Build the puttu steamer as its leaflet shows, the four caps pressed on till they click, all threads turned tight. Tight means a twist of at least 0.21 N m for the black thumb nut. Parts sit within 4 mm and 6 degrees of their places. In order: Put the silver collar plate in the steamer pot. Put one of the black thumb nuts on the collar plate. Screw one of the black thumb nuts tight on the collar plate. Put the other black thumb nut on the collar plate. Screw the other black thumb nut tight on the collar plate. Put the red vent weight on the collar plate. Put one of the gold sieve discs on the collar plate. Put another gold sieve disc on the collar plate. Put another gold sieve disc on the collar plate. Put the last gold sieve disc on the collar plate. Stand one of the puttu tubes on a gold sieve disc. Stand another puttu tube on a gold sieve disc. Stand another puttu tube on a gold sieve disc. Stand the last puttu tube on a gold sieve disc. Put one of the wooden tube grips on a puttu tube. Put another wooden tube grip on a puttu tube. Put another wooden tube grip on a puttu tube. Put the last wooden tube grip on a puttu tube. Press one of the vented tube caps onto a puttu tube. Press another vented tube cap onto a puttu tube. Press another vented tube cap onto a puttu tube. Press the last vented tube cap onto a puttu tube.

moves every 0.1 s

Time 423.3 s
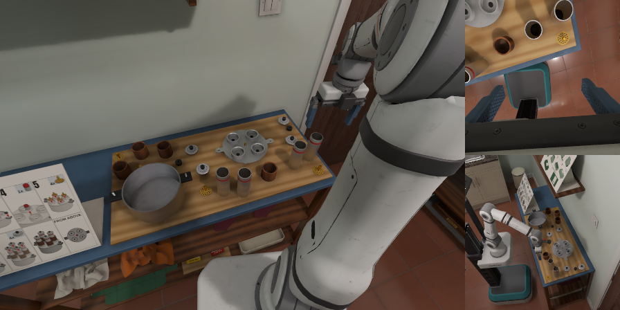C550 R569611371499600500600501510110e541518290

hold
B502500506
B508500520
B516501541
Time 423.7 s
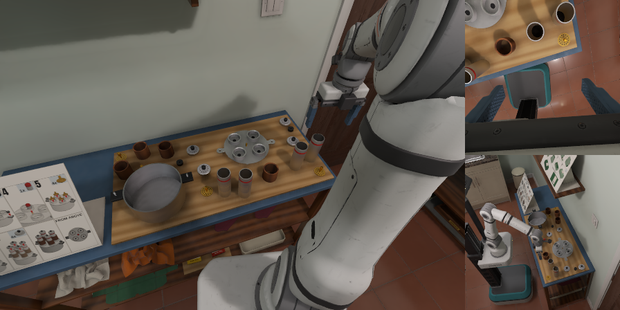C550 R569611371499600501600501510110e541518289

R498501502 B522501561
B526501576
R499500500 B527502584
B525503583
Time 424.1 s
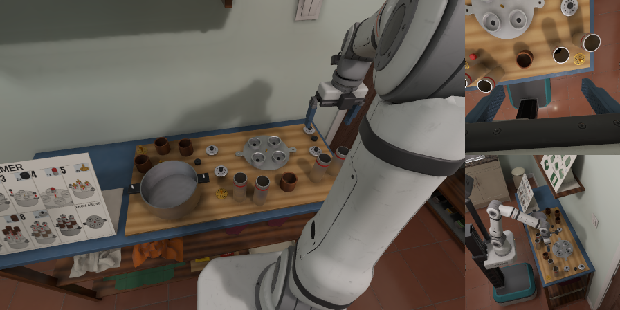C550 R568611371499600500600501510110e541518290

B519503572
B512505550
hold
R501500499
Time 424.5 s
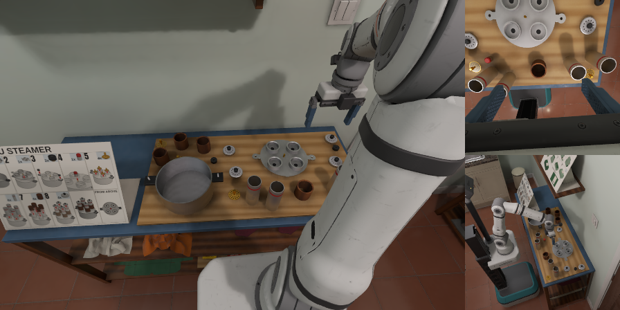C550 R568611371500600500600500510110e541518289

R502499498
hold
hold
hold
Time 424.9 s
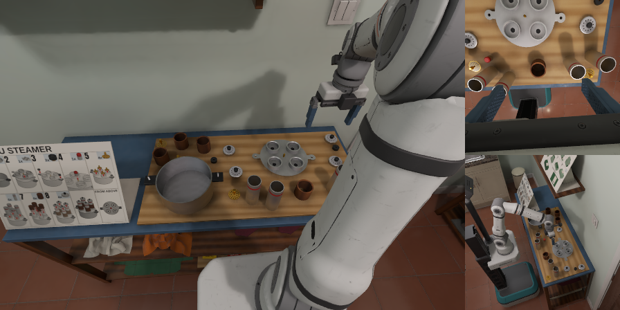C550 R569611371499600500600501510110e541518290

hold
R496514507500497500500 B500500500
R493530516500493500500
R490544523500488500500
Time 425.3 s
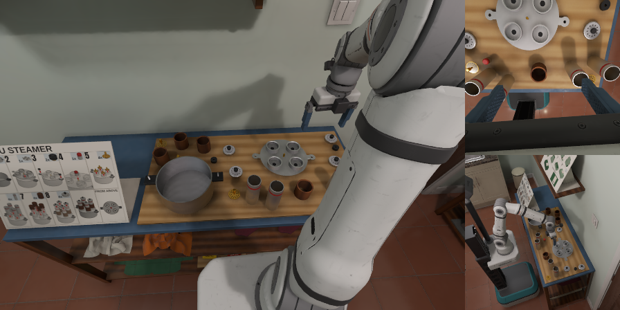C550 R567618375499600500599501516110e542519294

R489548525500485500490
R487550525500484500500
R488551527500483500500
R488551527500482500500
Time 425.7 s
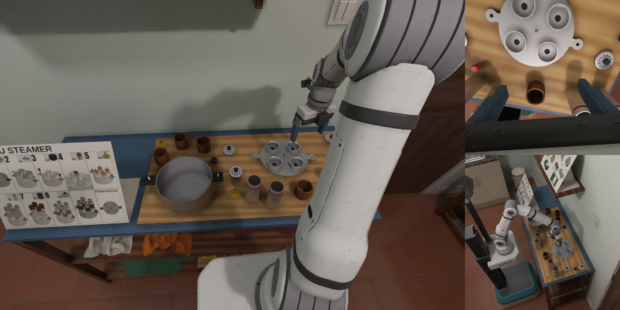C550 R562639385500600499592501538100e544525310

R488550526501482500500
R487550526501483500500
R488550526501484500500
R489550525500485500500
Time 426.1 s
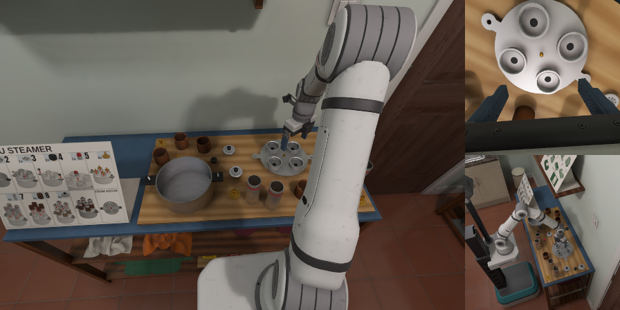C550 R558657394500600500582500557100e545536328

R490548521500486500500
R493539514501490500500
R497528508501495500500
R499514502501498500500
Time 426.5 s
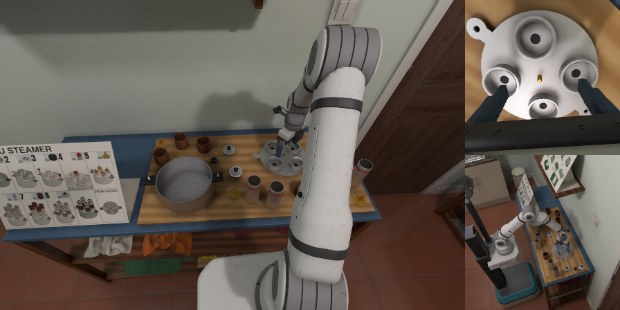C550 R555674401500600500573500568100e545546339

hold
R500500500
hold
hold
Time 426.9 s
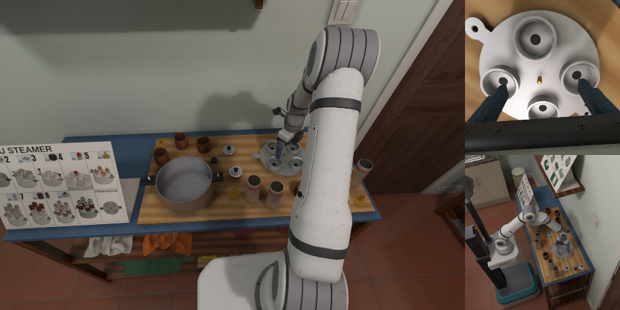C550 R555674401500600500573500569100e545547340

R498503498
R497507497
R498513497
R499516499
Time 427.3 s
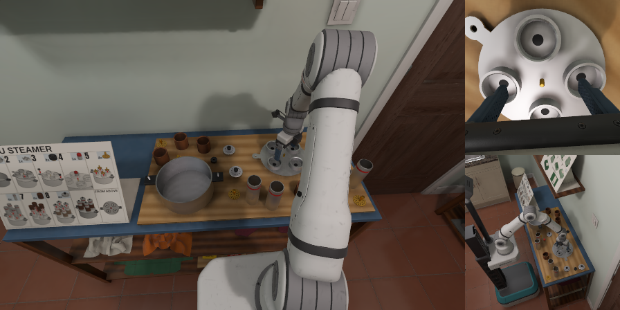C550 R554678400500600500573500568100e545548341

R500516500
R500512500
hold
hold
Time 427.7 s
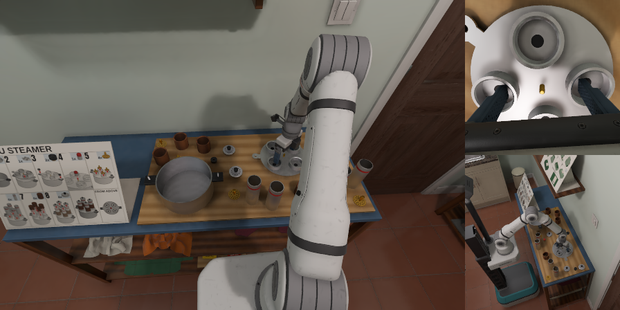C550 R554682400500600500573500569100e546551344

hold
R500500500500501500468
hold
R500500500500500500500
hold
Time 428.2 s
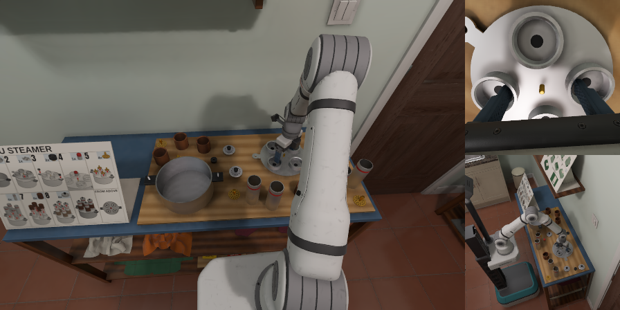C550 R554682400500600500573500568090e546551344

hold
hold
hold
hold
R500483500
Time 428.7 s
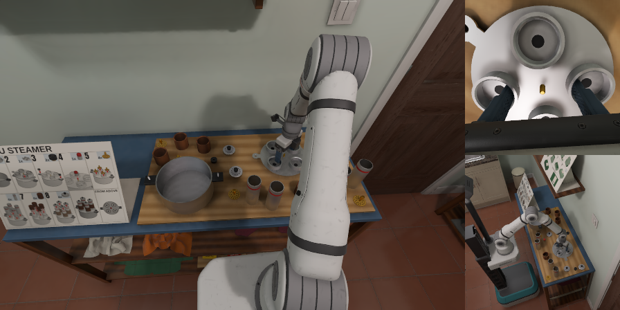C550 R554682400500600500573500568082e546551344

R500465500
R500448500
R498442498
R490443497
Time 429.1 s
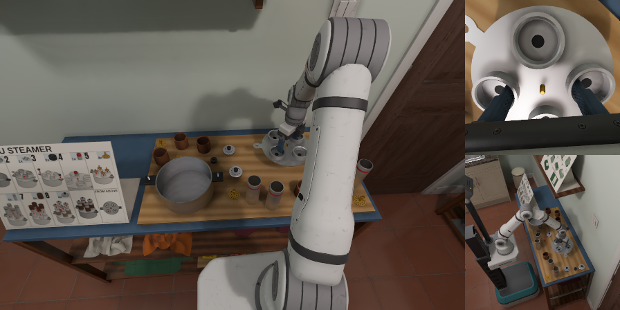C550 R553662400500600500573500568082e544542335

R480447493500499500500
R467458487
R457469482500499500500
R450481479500499500500
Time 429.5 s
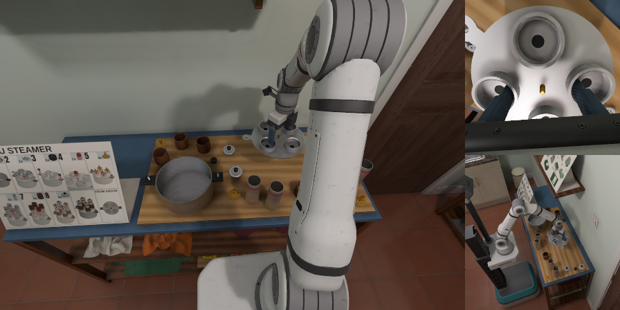C550 R539647394500600500572500569082e537532323

R448487479500498500500
R447492479
R447494479
R446496478500499500500
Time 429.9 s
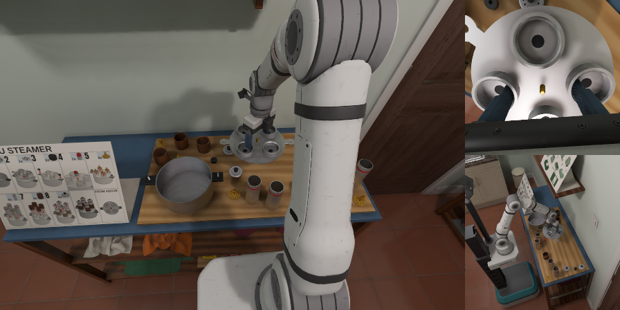C550 R518645385500600500571500570082e528527316

R447496478500498500500
R446495478
R446495479500498501500
R446495479
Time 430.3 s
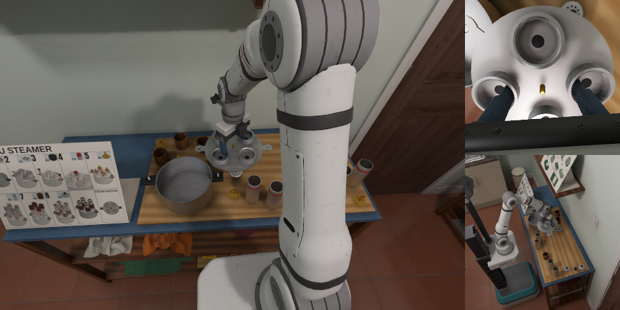C550 R497644377500600500569500572082e520525310

R447496479
R447496478500499500500
R446496478500498500500
R446497478
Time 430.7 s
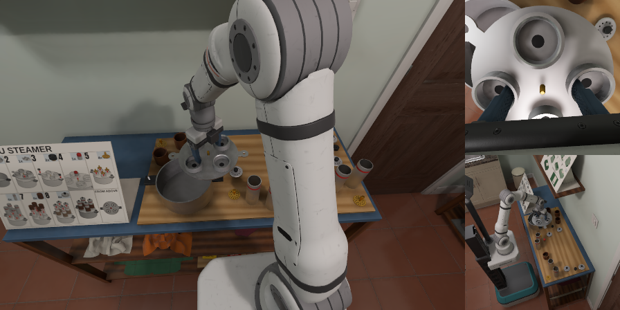C550 R476642368501600500568499573082e512525306

R446499479500499501500
R450506480500499501500
R456514483
R472520489500499500500
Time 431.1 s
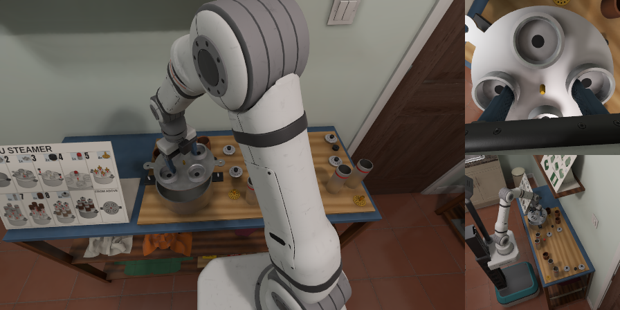C550 R457646360500600500567500574082e503527305

R487521495
R498514499
hold
hold
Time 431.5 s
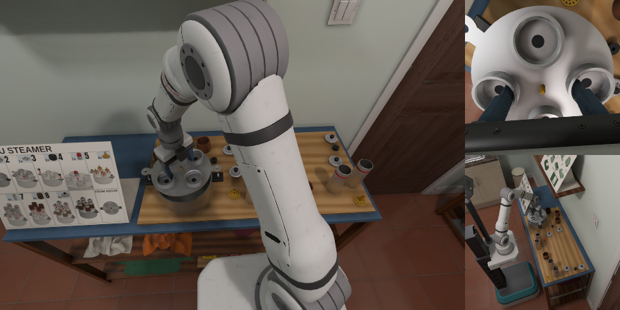C550 R455651359500600500567500574082e499530308

R500498500
hold
R500502499
R501507497
R502511496
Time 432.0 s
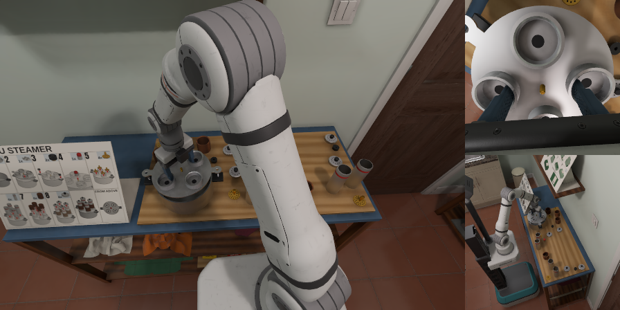C550 R455654359500600500567500574082e499530308

R501509497
R501507499
R501507500
R501509500
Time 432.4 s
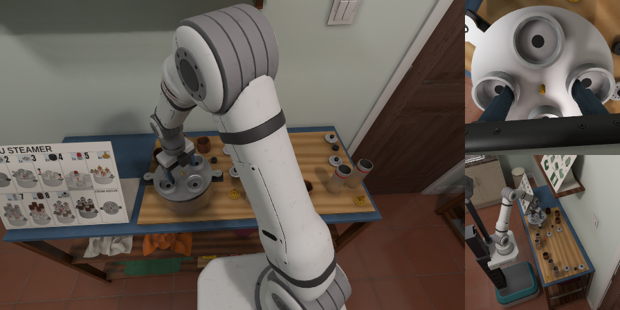C550 R456658359500600500567500574082e497532310

R500509500
R500507499
R500505499
hold
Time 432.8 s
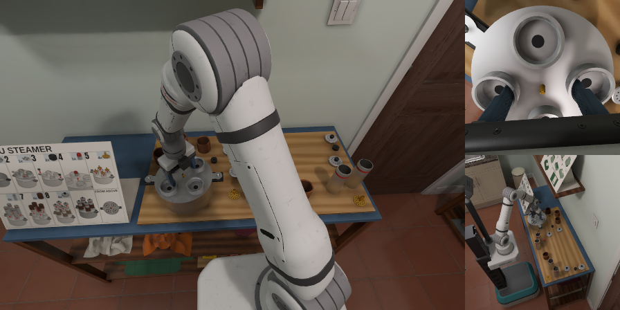C550 R456661358500600500567500574082e496533312

R500500500
hold
hold
R500501500500500500514
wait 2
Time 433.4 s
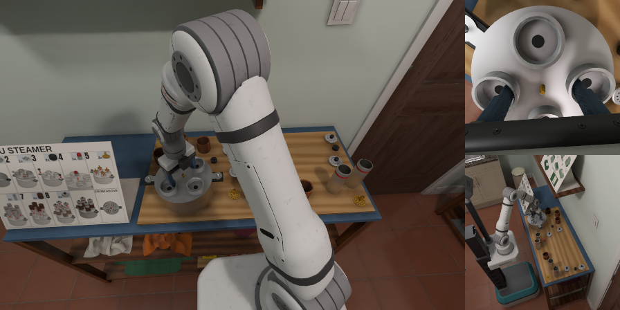C550 R455661359500600500567500574089e495534312

hold
hold
hold
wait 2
R501484500501501500500
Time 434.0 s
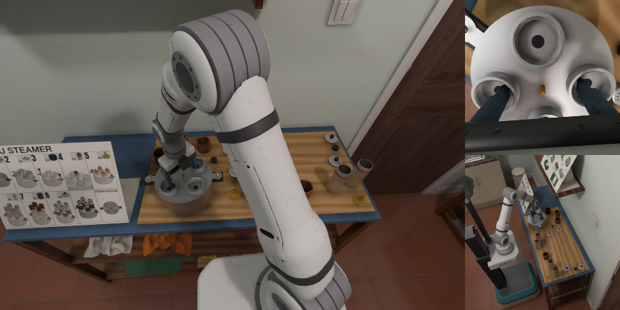C550 R455662358500600500567500574096e495534312

R502468502501502500500
R507457510500508500500
R513459521500514500460
R521472534500519500460
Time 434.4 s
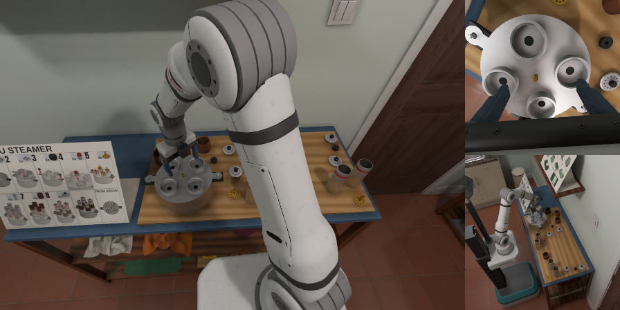C550 R458647363500600500574500567096e502529308

R527486541500520500460
R529500545499521500460
R529507545500522500467
R528516543500522499500
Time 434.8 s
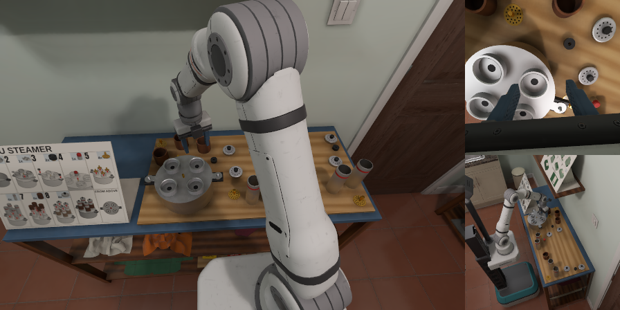C550 R467644377500600500589501546066e506531316

R526524539501522499500
R520536532501521500500
R515544523501519500500
R509548513500515500500
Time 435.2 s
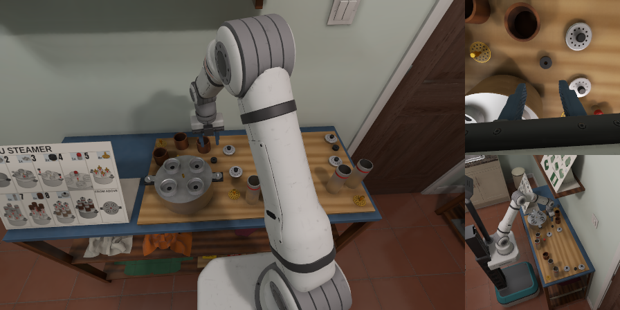C550 R477658393500600500599500515046e506540329

R504548506500510500500
R501539502
R500528500501502500500
R500514499
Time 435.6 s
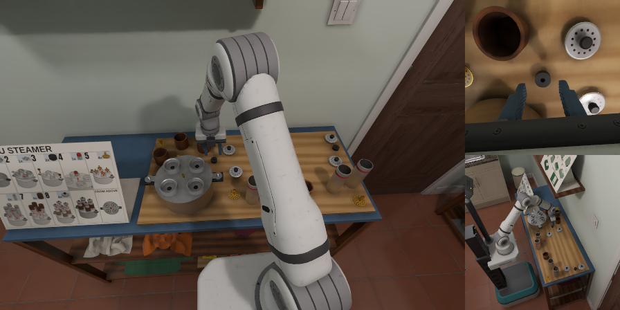C550 R479674395500600500600500505046e504549337

R500505499
hold
hold
hold
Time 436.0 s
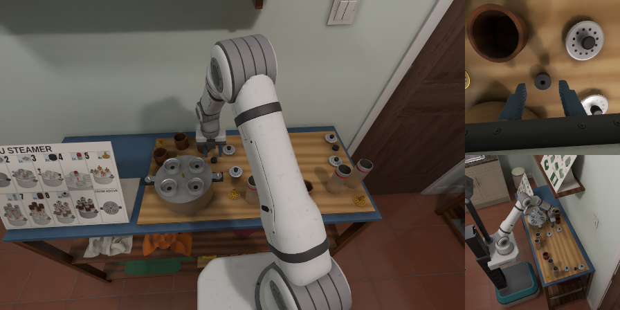C550 R479675395500600500600500505046e504549337

R500507498
R501513497
R501517498
R500515500
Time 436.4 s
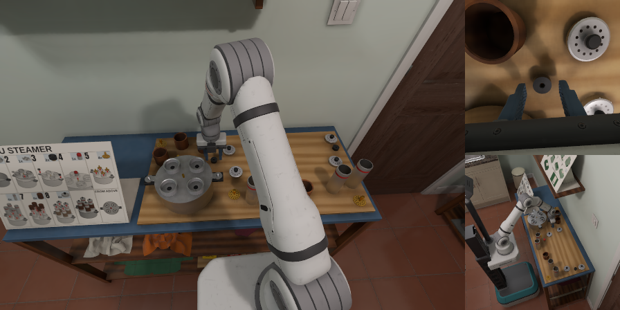C550 R479681394500600500600500505046e503551339

R500512500
R500509500
R500505499
R500502500
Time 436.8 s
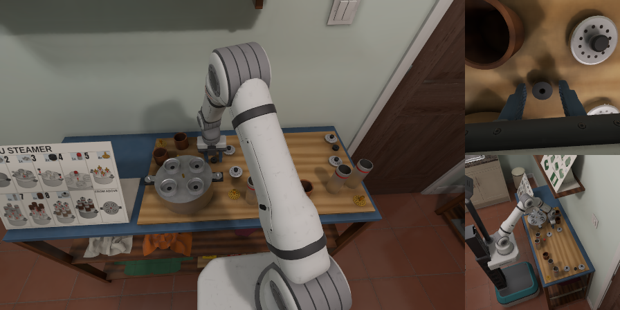C550 R479684394500600500600500505046e502554341

hold
R500500500500500500468
hold
hold
hold
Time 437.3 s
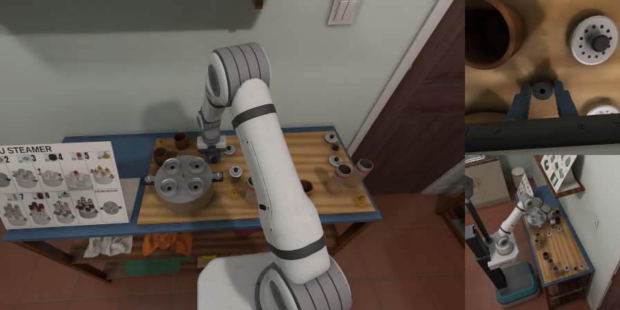C550 R479684394500600500600500505029e502554341

hold
hold
hold
hold
R500484500
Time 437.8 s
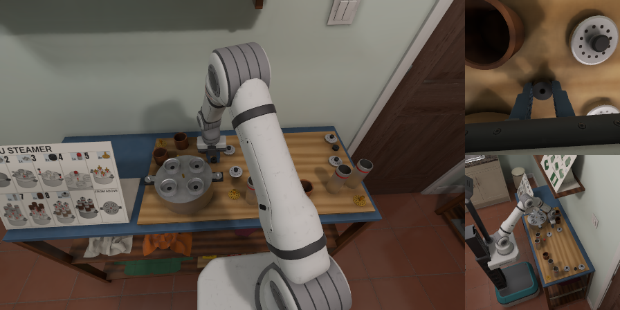C550 R479684394500600500600500505027e502554341

R500467499500499500500
R501453495500498500500
R503450488500497500500
R505453477500495500500
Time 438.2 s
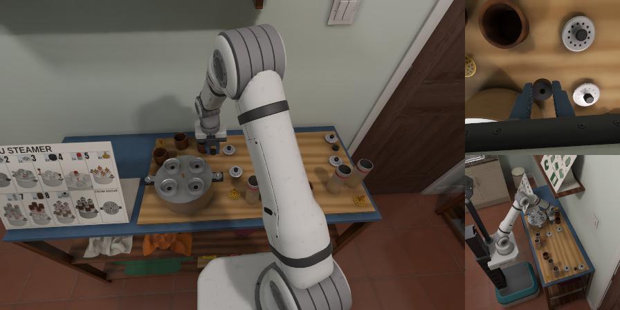C550 R479666391500600501600500508027e505544332

R507459466500494500500
R508466458499493500500
R509472455499493500500
R510477453499493499500
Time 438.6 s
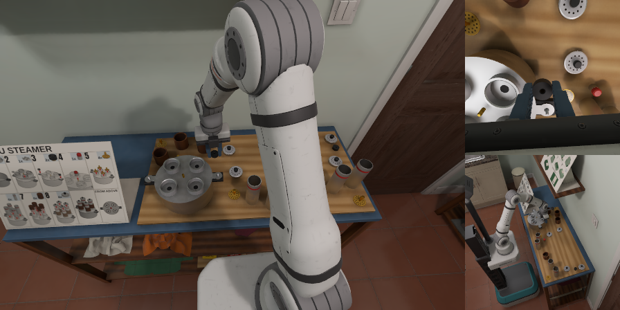C550 R482654377500600501599500516027e511531317

R509482455500494499500
R507493466
R504504480499498500500
R502507492
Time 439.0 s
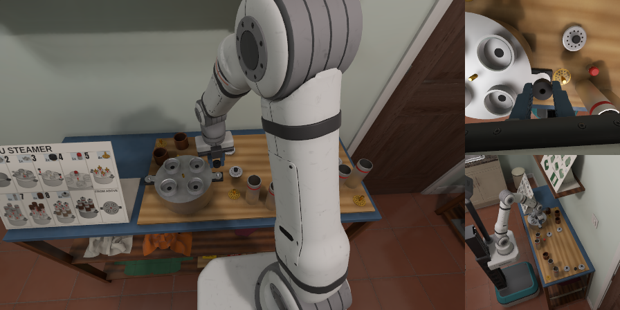C550 R485651362500600500597500522027e514524306

hold
hold
R500500500
hold
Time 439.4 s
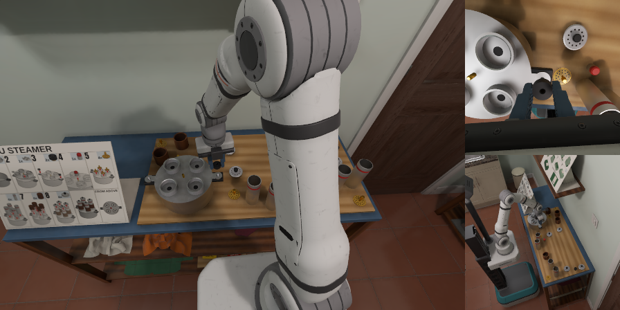C550 R485651362500600500597500522027e514525306

hold
R501507496
R501515493
R501516494
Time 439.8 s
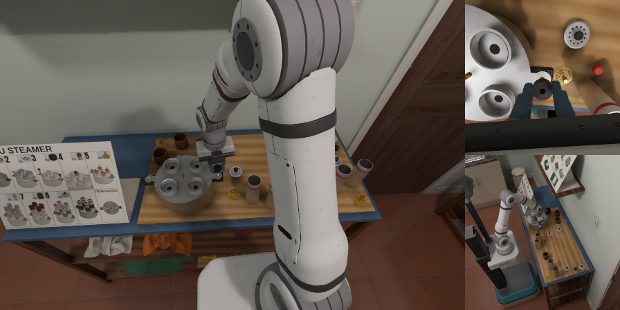C550 R486655360501600500597500522027e513525307

R500511498
R500509499
R500509500
R500508500
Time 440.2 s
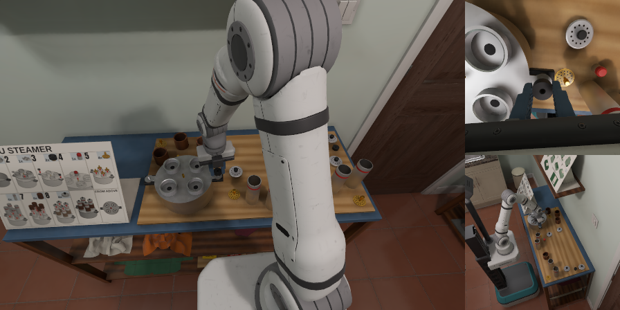C550 R486658360501600500597499522027e512527310

R500507500
hold
hold
R500501500500521500500
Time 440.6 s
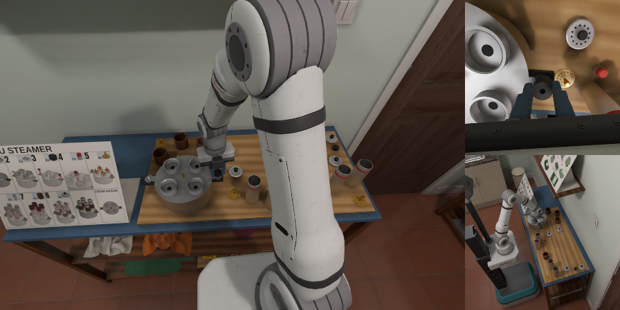C550 R486660360501600500598499521027e511527311

R500501500500542500500
R500501500501554500500
R500501500501556500500
R500501500501556500500
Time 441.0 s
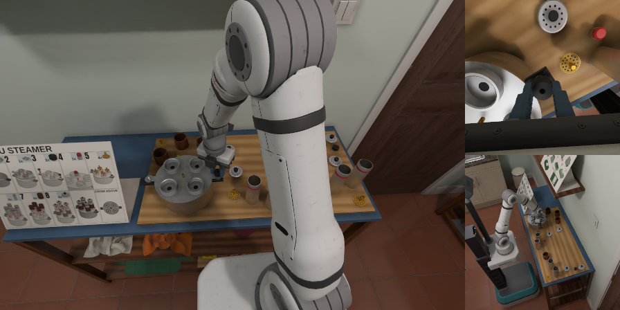C550 R486660360501600500587499450027e511527311

R500501499501556500500
R500501499501556500500
R500501499501556500500
R500501499500555501500
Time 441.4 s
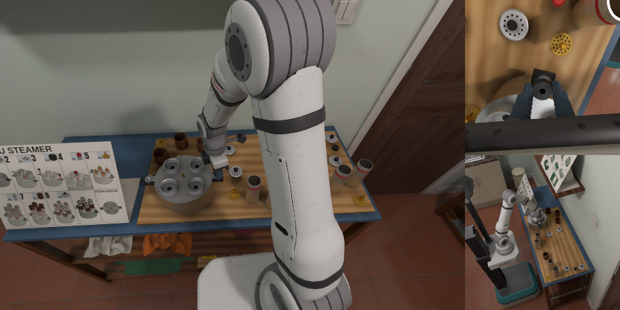C550 R486660360501600500537500407027e511527311

R500501499501555501500
R500501499501556500500
R500501499501556500500
R500501499500556500500
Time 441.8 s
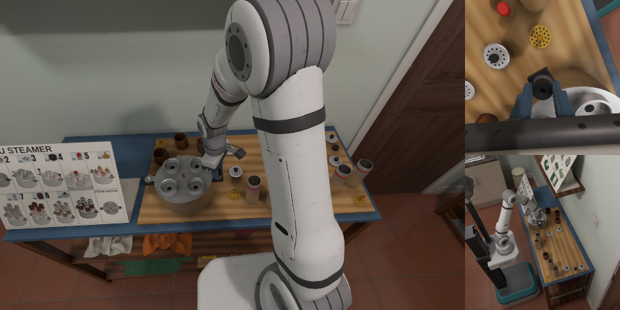C550 R486660360500600500463500407027e511527311

R500501499500552500500
R500501499501534500500
R500501499500515500500
hold
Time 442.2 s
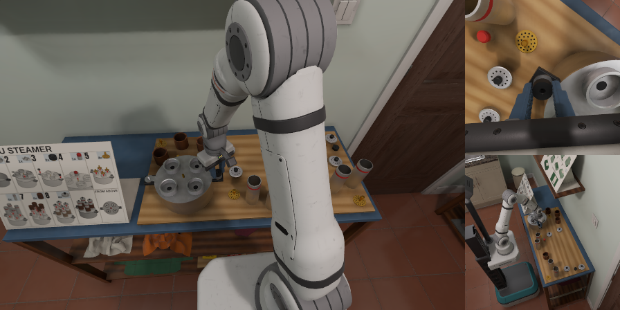C550 R486660360500600500423500436027e511527311

hold
R500501499500500500510
hold
hold
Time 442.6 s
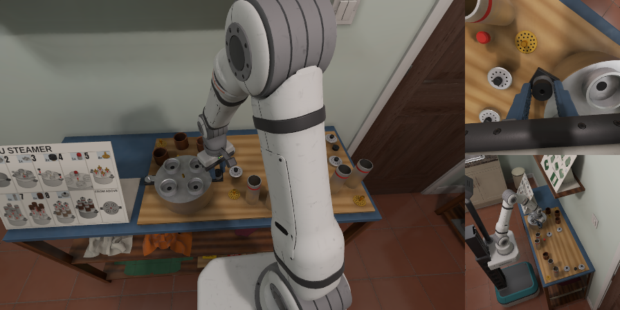C550 R486660360500600500423500436036e511528311

hold
R500500500500496500500
R500499500500476500500
R500499500500454500500
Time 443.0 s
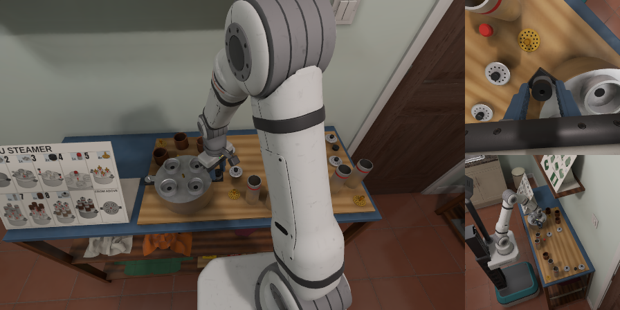C550 R486660360500600500438500422037e511528311

R500499500500441500500
R500500500500438500500
R500500500500438500500
R500500500500438500500
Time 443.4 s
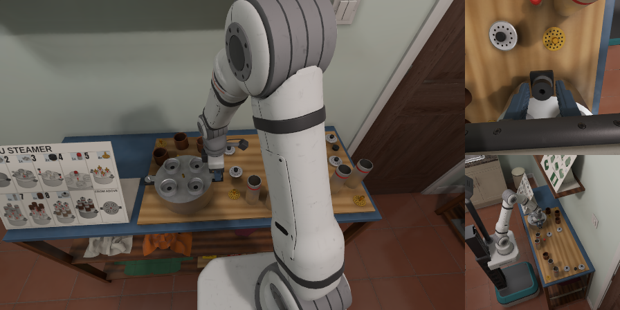C550 R486660360500600500518500402037e511527311

R500500500499438500500
R500500500499438500500
R500500500500438500500
R500499500500438500500
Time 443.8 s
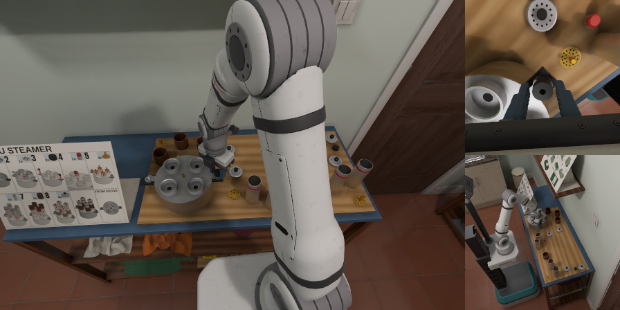C550 R486660360500600500587500450037e511527311

R500499500500438500500
R500499500500438500500
R501500500500438500500
R500500500500438499500
